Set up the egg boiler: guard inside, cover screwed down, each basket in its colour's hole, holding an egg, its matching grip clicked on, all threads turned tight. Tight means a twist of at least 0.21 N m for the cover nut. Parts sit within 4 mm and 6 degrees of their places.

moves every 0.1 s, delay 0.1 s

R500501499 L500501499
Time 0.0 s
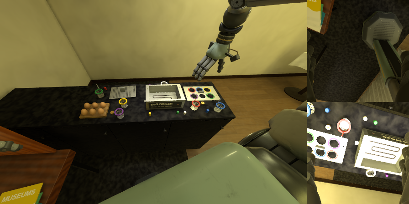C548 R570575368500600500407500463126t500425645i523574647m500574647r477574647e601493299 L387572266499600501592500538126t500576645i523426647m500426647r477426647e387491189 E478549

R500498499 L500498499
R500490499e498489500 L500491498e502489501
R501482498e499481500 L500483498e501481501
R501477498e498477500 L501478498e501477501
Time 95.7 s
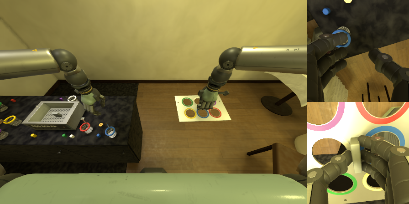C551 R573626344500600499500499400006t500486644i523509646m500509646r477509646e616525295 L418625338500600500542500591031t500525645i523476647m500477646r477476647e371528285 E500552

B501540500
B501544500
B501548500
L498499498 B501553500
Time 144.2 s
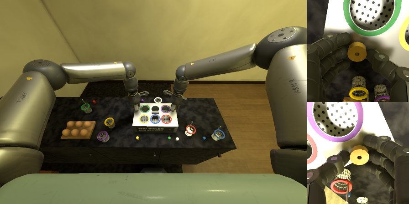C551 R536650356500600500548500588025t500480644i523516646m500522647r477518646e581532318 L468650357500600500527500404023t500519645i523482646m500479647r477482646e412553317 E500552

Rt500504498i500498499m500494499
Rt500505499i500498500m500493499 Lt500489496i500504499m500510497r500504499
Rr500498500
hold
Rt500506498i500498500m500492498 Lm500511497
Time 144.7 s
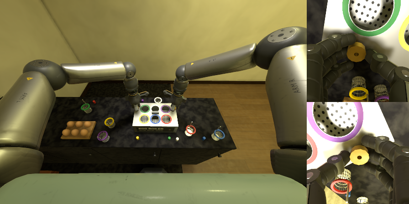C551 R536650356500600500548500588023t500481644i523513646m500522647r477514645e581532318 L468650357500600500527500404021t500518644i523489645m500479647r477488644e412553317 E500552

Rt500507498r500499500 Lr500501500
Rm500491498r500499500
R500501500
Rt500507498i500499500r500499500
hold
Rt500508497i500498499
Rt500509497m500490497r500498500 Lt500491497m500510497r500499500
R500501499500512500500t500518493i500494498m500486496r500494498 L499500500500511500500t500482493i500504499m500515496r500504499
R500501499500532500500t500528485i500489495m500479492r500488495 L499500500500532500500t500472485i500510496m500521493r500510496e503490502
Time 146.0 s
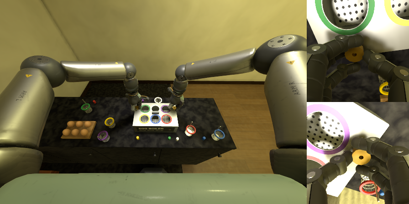C551 R535650356500600500594500535020t500486643i523499640m500524648r477501640e585538318 L468650357500600500459500409019t500513643i523500640m500476647r477500640e414547318 E500552

R504500499500550500500m500469488 L502500500500551500500r500501500
R504500498500551500500 L502500499500552500500m500531488e511487502
R504500497500551500500t500528484 L503500499499552500500
R504500496501552500500 L503500498499552500500
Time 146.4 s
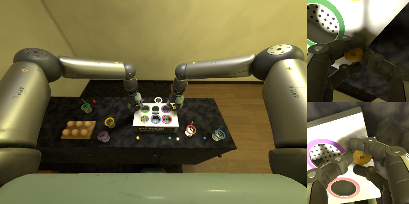C551 R536650357500600500592500461020t500486643i523496639m500524648r477498639e588543317 L468650357500600500407501463019t500512643i523502639m500476647r477502640e416542317 E500552

R504500495501552501500 L503500496500552500500e511486501
R504500494500551501500 L503500495500551501500e510488501
R503500493500551500500 L503500494500552501500t500474485e509497502
R502500493500550500500e500505500 L503500493499551500500e505498501
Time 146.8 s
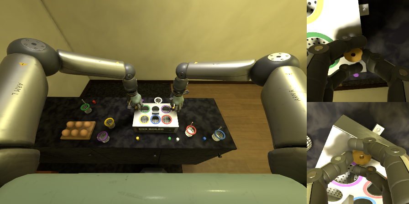C551 R536650356500600500538500407020t500486643i523496639m500523648r477498639e590548316 L467650357500600501408500539019t500513643i523502639m500476648r477502640e418538316 E500552

R501500492500551500500e499500500 L502500492499552500500e504499501
R500500492500551500500e499502500 L501500492500552501500e502502501
R500500492501550501500e498499501 L500500491500552501500e504500501
R499500492501551500500e498501501 L499500491500552501500e503500501
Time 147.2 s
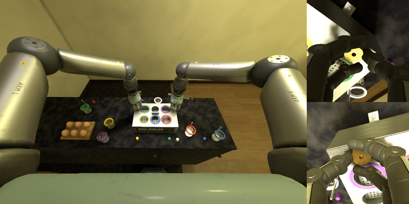C551 R536649356500600500461500408020t500486643i523496639m500523648r477498639e590548315 L468649357501600501462500592019t500513643i523502639m500476647r477502640e418537316 E500552

R497500492500543500500e498505501 L498500491500544500500e503501501
R496500493500532500500e496499502 L496500492499533500500
R496500493500522500500e495495502 L496501492499523501500e503501501
R495500494500519500500e496499502 L495501492500520501500e500507501
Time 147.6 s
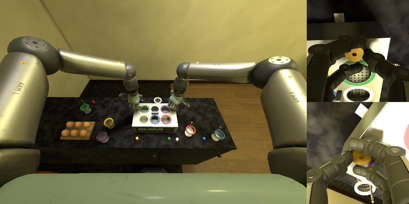C551 R536650356500600500417500444020t500486643i523496639m500523648r477498639e590548315 L468650357501600500519500598019t500514644i523502639m500477648r477502640e418537316 E500552

R495500494500519500500 L495500492500520500500
R495500494500519500500 L494500492499520500500
R495500495500519500500 L494501493499520501500
R494500495501519500500e495496502 L494501493500520501500
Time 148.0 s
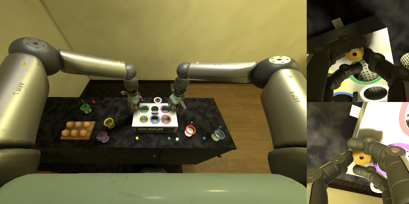C551 R536650356499600500404499470020t500486643i523496639m500523648r477498639e590550315 L468650357501600500547500588019t500514644i523502639m500477647r477502640e418537317 E500552

R494500495501519499500e493493503 L493500493500520500500e498503500
R494500496500519499500t500527485m500468487e494499502 L493501494499520500500e497505500
R494500496500520500500e497503501 L493501494499520500500
R494500497500520500500 L493500494500520501500
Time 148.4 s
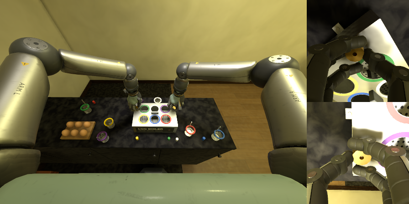C551 R536649356500600500400500500019t500486643i523496639m500523648r477498639e590548316 L469649357501600500571499570019t500514644i523502639m500477647r477502640e418537317 E500552

R494500497500519500500 L492500495500520501500
R494500497500519500500e494497502 L492501496500520500500e498503501
R494500498501519500500e493493503 L492501496500520500500e498505501
R494500499501519499500e495497502 L492501496500519500500
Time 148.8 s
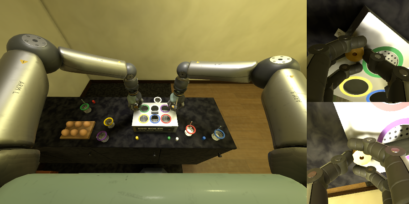C551 R536650356500600500404500529019t500486643i523496639m500524648r477498639e589548316 L468650357501600500589499546019t500514644i523502639m500477647r477502640e417538317 E500552

R494500499500520500500e497502502 L492500496500520501500
R494500499500520500500 L492500496499520501500e502500501
R494500500501517500500 L492501497499517501500e496505500
R494500500501512500500 L492500497500512500500t500469480m500526490e496502499
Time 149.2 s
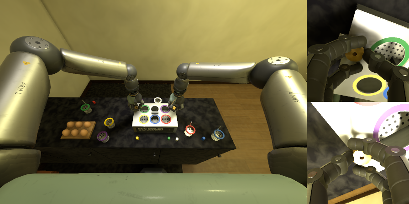C551 R536650356500600500417500556019t500486643i523496639m500523648r477498639e590550317 L468650357500600500598500519019t500515644i523502639m500477648r477502640e417539318 E500552

R494500500500508500500 L492501497500509500500
R498500499500498500500 L498501499500498500500m500527490
Lt500469481
Lt500472482m500530489
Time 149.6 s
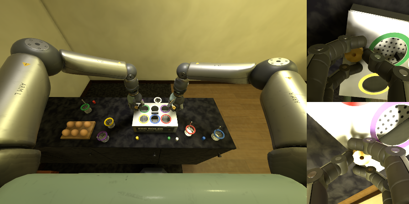C551 R536650356499600500420500560019t500487643i523496639m500524648r477498639e591550316 L469650357501600500599499514020t500513643i523502639m500476648r477502640e418539318 E500552

L495500498
hold
R496500500500502499500t500526486m500467486 L494500498500502500500
R494500501500508499500e492494504 L490500498500506500500
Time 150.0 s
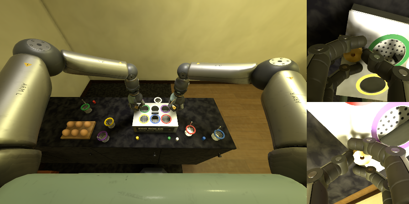C551 R537650356500600500420500560019t500487643i523496639m500524648r477498639e591550316 L470650357501600500599499515020t500512643i523502639m500475648r477502640e419539318 E500552

R492500502500514499500e488491505 L487499497500510500500
R492500502500516499500 L487499497500511501500
R493499501501515500500 L488500498500510501500t500470482m500528490
R493500501501509500500 L489500498500506500500
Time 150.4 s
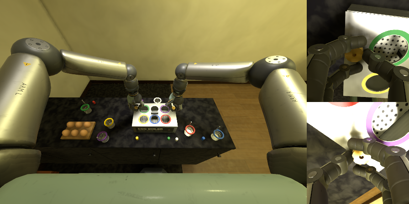C551 R535650356500600500434501575019t500486644i523496639m500523648r477498639e588549317 L468650357500600500600500501020t500514643i523502639m500477648r477502640e418538318 E500552

hold
hold
R493500501500506500500 L490500498500505501500
R493500501501511500500 L490500498500510501500e498501499
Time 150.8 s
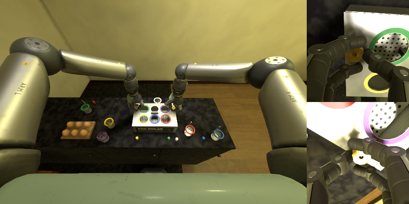C551 R535650356501600499439501579019t500486644i523496639m500523648r477498639e588550318 L468650358501600500600499496020t500514644i523502639m500477648r477502640e417538318 E500552

R493500501501512500500e498500501 L489500498500512501500e495505499
R493499502501511501500e496495501 L489500498500511501500e495503499
R493500502500508500500e496495501 L489500498500507500500t500469481e499499500
Le498497499
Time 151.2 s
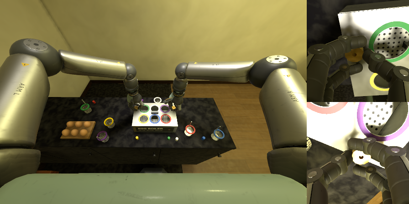C551 R535650356501600499451501587020t500486644i523496639m500523648r477498639e588549318 L468649357501600500598499482020t500515644i523502639m500477648r477502640e416538318 E500552

hold
L489500499500501501500
R494500502501500501500
hold
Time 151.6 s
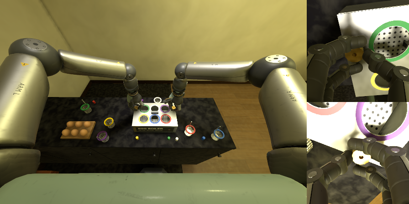C551 R535650356501600499452501588020t500486644i523496639m500523648r477498639e588549318 L468649357501600501598499482020t500515644i523502639m500477648r477502640e416538318 E500552

hold
R493500502500505500500
R493499502501509500500
R494500502501510500500
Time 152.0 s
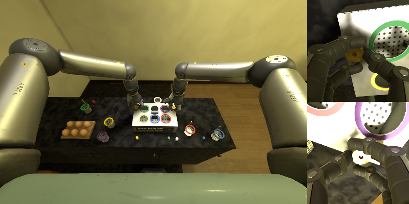C551 R535650356501600499458501591020t500486644i523496639m500523648r477498639e588549318 L468649357501600501598499482020t500515644i523502639m500477648r477502640e416538318 E500552

R494500502501510500500
hold
R494500502500503501500
hold
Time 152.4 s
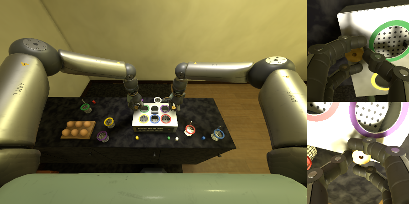C551 R535650356501600499466501594020t500486644i523496639m500523648r477498639e588550318 L468649357501600501598499481020t500515644i523502639m500477648r477502640e416538318 E500552

R494500502501501500500
hold
hold
R497500499500500500500 L497501499500500500500
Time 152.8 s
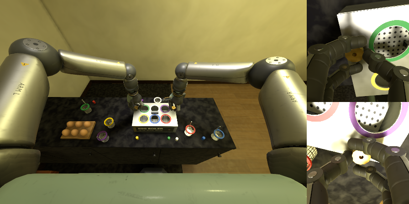C551 R535650356501600499466501594020t500486644i523496639m500523648r477498639e588550318 L468649357501600501598499481020t500515644i523502639m500477648r477502640e416538318 E500552

hold
Rt500526486m500466485 Lm500529489
Lt500471482
R499500499500500500500 L499501499500500500500
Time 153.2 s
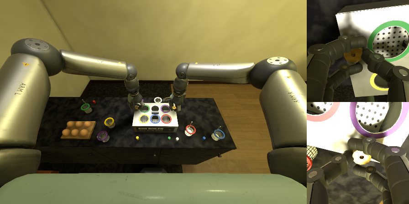C551 R536650356501600499466501594020t500486644i523496639m500524648r477498639e590550317 L470650357501600501598499482020t500513643i523502639m500475648r477502640e418538318 E500552

hold
Rt500526486i500498500m500465484r500498500 Lt500472483i500501500m500532488r500501500
L497500499
hold
R499500499500500500500 L499501499500500500500
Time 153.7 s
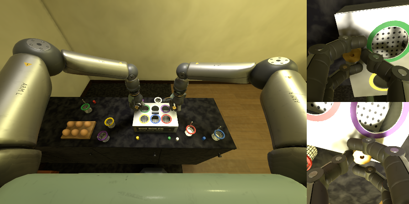C551 R537650355501600499465501594020t500487644i523495639m500524648r477497639e591550317 L470650357501600501598499482020t500511643i523503639m500474648r477502640e419539318 E500552

hold
Lt500474484m500535488
hold
Rt500523488m500472490 Lt500476486m500528491
Rt500511496m500484496 Lt500489495m500515497
Rt500499500m500499500 Lt500501500m500501500
Ri500501500m500500499r500501500 Li500499500m500501500r500499500
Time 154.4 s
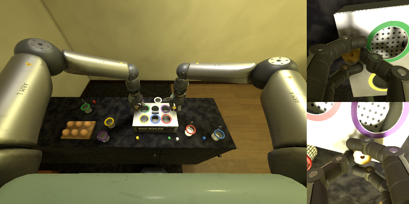C551 R537649355500600500465500594021t500487644i523494639m500525648r477496639e591550317 L471650357500600501598500482021t500511643i523503639m500472649r477503639e420539319 E500552

Rm500500499 Lt500500499m500499500
Rt500500499i500502500m500500499r500502500 Lt500500499i500498500r500498500
Rt500499499i500503500m500501500r500503500 Lt500501499i500497500m500498499r500497500
Rt500495500i500509502m500505500r500509502 Lt500505500i500491502m500495499r500491502
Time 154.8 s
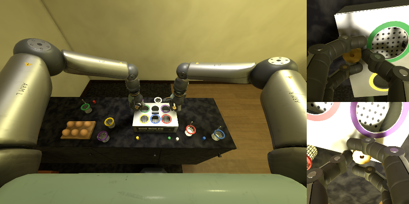C551 R537649355501600499465501594025t500484644i523495639m500527648r477497639e591550317 L471650357500600500598500482025t500513643i523502639m500470649r477502639e420539318 E500552

Rt500489500i500520505m500507499r500520505 Lt500512501i500480505r500481505
Rt500487501i500524506m500507499r500523506 Lt500513502i500478506m500496499r500478506
Rt500492501i500521505m500503499r500519505 Li500482505m500500499r500482505
Ri500513503m500499500r500512503 Li500489503m500502499
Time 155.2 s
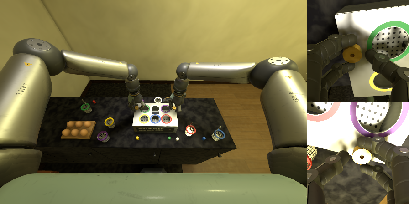C551 R537649355501600499465501594041t500475644i523515644m500533647r477517645e591550317 L471650357501600500598499482040t500524644i523483645m500466647r477483645e420539318 E500552

Ri500507501m500497500 Lm500503499r500494501
Rm500497500 Lm500503499
Ri500502500m500497500r500502500 Li500498500m500503500
Rm500497500 Lm500503500
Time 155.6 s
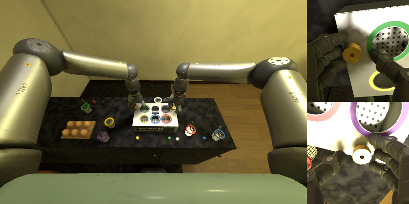C551 R537649355501600499465501594040t500473645i523525646m500530647r477525647e591550317 L471650357501600500598499482040t500527645i523475647m500470646r477474646e419539318 E500552

Rm500497500 Lm500504500
Rm500497500
Rm500497500 Lm500503500
Lm500503500
Lm500503500
Lm500504500
Rt500499500i500501500
R499494500t500496500i500505500m500504500r500504500e498492501 L495493498
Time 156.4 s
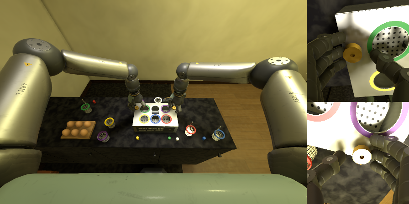C551 R537649355501600499465501594036t500473645i523526646m500527647r477526646e591550317 L470650357501600500598500482037t500527645i523474647m500472647r477474646e420539318 E500552

R498484501t500492500i500508501m500508500r500507500e495480501 L488484497500498500500m500504499
R507479495500493500500t500489500i500510501m500511500r500510500e506477496 L482480492500488501500m500502499
R521480486500483500500t500488500i500511500m500511500r500511500e520480489 L478481484500475501500m500499500
R534488479500475500500t500488500i500512500m500511500r500512500 L474487478500465500500
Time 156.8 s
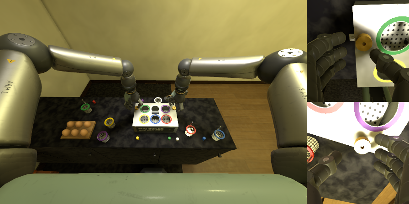C551 R541642353500600500454500589056t500463645i523536647m500537647r477535647e596541314 L464642353500600501600500502034t500527645i523474647m500476646r477474646e411534315 E500552

R541496475500471500500t500488500i500512500m500511500r500512500 L471495473500460500500
R543502474499469500500t500491500 L468501472499458500500
R543505475499468500500 L467505472499456500500
R543507475499469499500 L467507472500456500500e468506480
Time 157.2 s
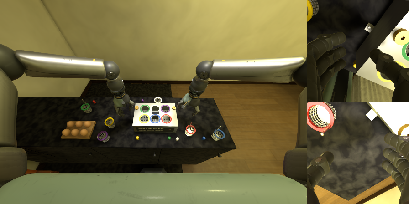C551 R559641343500600500419500558077t500452645i523547647m500547647r477546647e612539304 L450641342500600500580500561035t500527645i523474647m500475647r477474646e393537307 E500552

R543507474500468499500 L467507471500455501500e466505477
R542506474500468500500 L467506471500456500500
R544506473499468500500 L467507470499456500500t500501500i500499500m500499500r500499500
R543506474499469500500 L468506472499457500500t500505500i500496500m500495500r500496500
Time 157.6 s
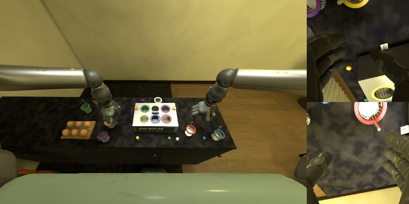C551 R578644332500600500401500514078t500451645i523547647m500547647r477547647e628540288 L435644330501600500524500597035t500527645i523474647m500474647r477474646e378541295 E500552

R543507474499468499500 L467507472500456501500t500508500i500492500m500492500r500492500
R542507475500468499500 L468507472500456501500t500511500i500490500m500490500r500490500e475506468
R541506476500468500500e522515457 L470507474500456500500t500512500i500489500m500489500r500489500e476505466
R537505478499468500500 L474505477500456500500t500512500i500488500m500488500r500488500e482508470
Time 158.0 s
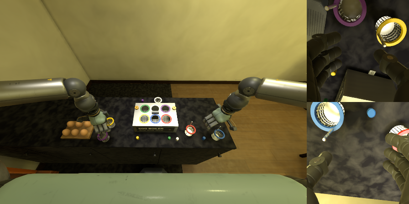C551 R597646322500600501406500466078t500451645i523547647m500547647r477547647e639545269 L421646318500600501458500591055t500537645i523464647m500464647r477464647e366545280 E500552

R532505480499468499500 L478505480499457500500t500512500i500488500m500488500r500488500e485507473
R522504487500474499500 L484504486499465500500i500492500e490504481
R514503491500482500500 L488503491500475501500
R507502496500490500500 L493502495500486501500
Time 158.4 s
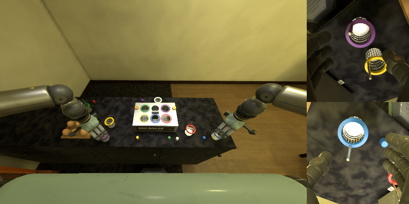C551 R608648316500600501426500433078t500451645i523547647m500547647r477547647e643549258 L414648312500600500418500557077t500547645i523453647m500453647r477453647e361548271 E500552

R502501498 L498502498
hold
hold
hold
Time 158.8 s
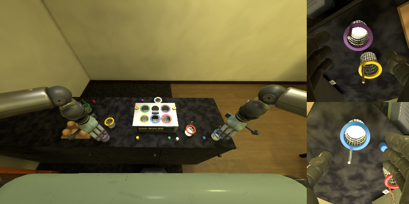C551 R609648316500600501428500431078t500451645i523547647m500547647r477547647e643549257 L413648311500600500415500553078t500548645i523453647m500453647r477453647e361548270 E500552

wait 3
R499501499
hold
hold
R500511501 L502511502
R501522502500499500500e498506511 L503522505500499499500
R501531501e497509512 L502531504
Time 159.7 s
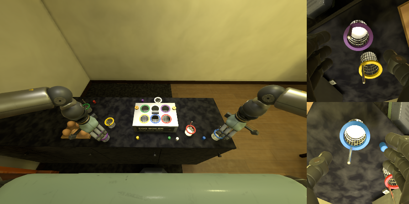C551 R608651316500600500428500431078t500451645i523547647m500547647r477547647e643550260 L414651312500600500415500553078t500548645i523453647m500453647r477453647e362550273 E500552

R500534500t500502500i500499500m500499500r500498500e497510511 L501534501t500498500i500502500m500502500r500502500e502506506
R499529499500500500500t500505500i500496500m500496500r500495500e497509509 L500529499t500494500i500505500m500505500r500505500e504507508
R500521498e497506508 L500522498r500505500e503509506
R500511498i500496500m500496500r500495500 L500513498t500496500i500505500m500505500r500505500e500508501
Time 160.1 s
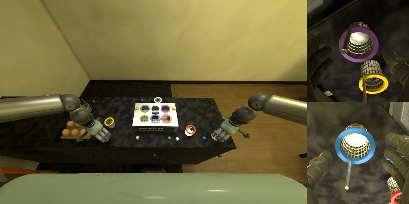C551 R609664316500600500428500430074t500454645i523545647m500545647r477544647e641554264 L414664313500600500415500553072t500546645i523456647m500455647r477455646e364554276 E500552

Ri500496500m500495500r500495500 Lt500495500i500505500m500505500r500505500
Rt500504500i500496500r500495500 Li500505500m500505500r500505500
Rt500504500i500495500m500495500r500495500 Lt500495500i500505500m500505500r500505500
Rt500504500i500495500m500495500r500495500 Lt500499500i500505500m500505500r500505500
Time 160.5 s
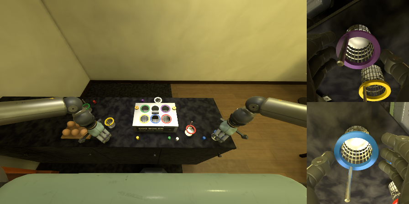C551 R609666316500600500428500430066t500457645i523541647m500540647r477539647e641554264 L414666313500600500415500553063t500541645i523461647m500460647r477461647e364555276 E500552

Rt500505500i500495500m500495500r500495500 Li500505500m500500499r500505500
Rt500500499i500495500m500500499r500495500 Lt500501500i500505500r500505500
Rt500499500i500495500r500495500 Li500505500m500499500r500505500
Rt500499500i500494500r500495500 Li500505500r500505500
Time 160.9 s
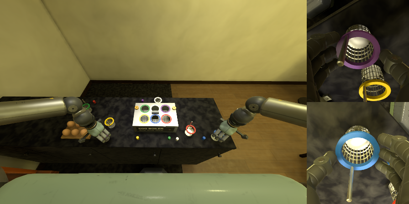C551 R609666316500600500428500430063t500459645i523535647m500539647r477533647e641554264 L414666313500600500415500553064t500542645i523467647m500460646r477467647e364555276 E500552

Ri500494499r500495500 Li500505500r500505500
Ri500499500r500495500 Li500501500r500505500
Rr500495500 Lt500497500i500501500m500501500r500501500
Rr500495500 Lt500493500i500502500m500503500
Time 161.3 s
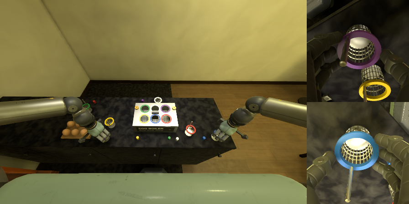C551 R609666316500600500428500430064t500457645i523532647m500539646r477528647e641554264 L414666313500600500415500553066t500543645i523470647m500460647r477470647e364555276 E500552

Rt500503499i500497499m500499500r500499499 Lt500490499i500504499m500505500r500502499
Rt500507499i500496499m500497500r500498499 Lt500490499i500505499r500504499
Rt500510499i500495499m500495500r500497499 Lt500490499i500507499m500505500r500506499
Rr500496499
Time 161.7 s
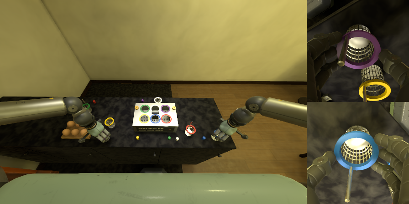C551 R609666316500600500428500430061t500459645i523531647m500537646r477528647e641554264 L414666313500600500415500553061t500540645i523470647m500462647r477470647e364555276 E500552

Rt500510499i500494499m500496500r500494499
hold
hold
Rm500496500
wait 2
L499491499500502500500
L500479500500505500500
L502467500500513500500
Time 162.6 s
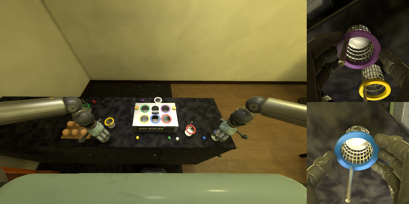C551 R609666316500600500428500430060t500459645i523531647m500537646r477527647e641554264 L414663313500600500416500555061t500540645i523470647m500462647r477470647e363554275 E500552

L507459502500523500500
L517458506500530500500
L528462511500535500500e514477524
L538472516500538500500e523477536
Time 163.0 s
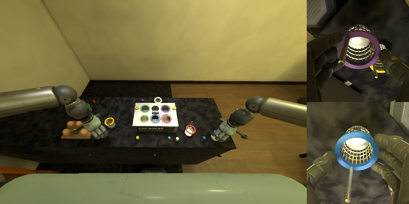C551 R609666316500600500428500430060t500459645i523531647m500537646r477527647e642554264 L420645316501600500442500582061t500540645i523470647m500462647r477470647e365546278 E500552

L544481519500538501500e532482544
L547488519500537500500e536485543
L549491519500538499500e541485541
L549492519500538499500e546479538
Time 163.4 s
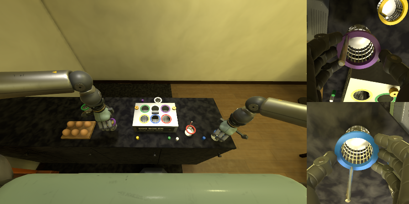C551 R609666316500600500428500430060t500459645i523531647m500537646r477527647e641554264 L439637324500600500497500600061t500540645i523470647m500462647r477470647e380539297 E500552

L547492519500537500500e549478534
L548491520501538500500e548481529
L548492519500538499500e547487524
L547492519500537499500e546489520
